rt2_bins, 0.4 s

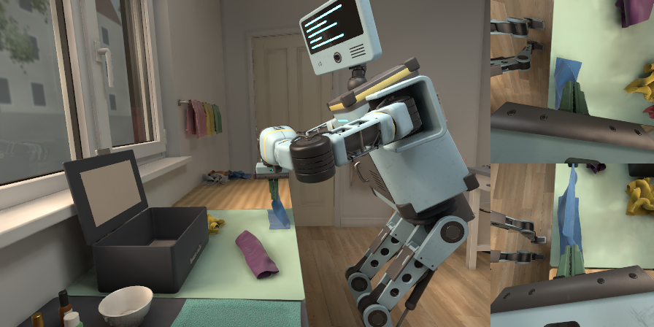R 430 -97 137, 0 58 -82, 97 21 14, 2. L 428 118 125, -1 -18 -98, 100 -1 -1, 2. Base. Camera 396 1146 389, 12 -98 -14, -99 -12 -5

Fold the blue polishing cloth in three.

0 137 128 120 128 128 128 255 137 128 119 128 128 128 255 128 128 128
